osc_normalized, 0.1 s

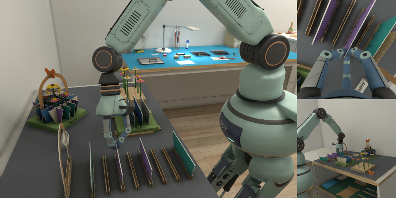R 509 92 65, 1 34 -94, 100 0 1, 0, tips 0 -8 146, 5 4 146, -5 4 146. Base. Camera 558 696 486, -22 -88 -41, -97 24 0

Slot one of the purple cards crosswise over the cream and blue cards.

[0.000, 0.000, 0.028, 0.000, 0.000, 0.007, 0.65, 0.000, 0.000, 0.000, 0.000, 0.000, 0.000, 0.000, 0.000, 0.000, 0.000, 0.000, 0.000]
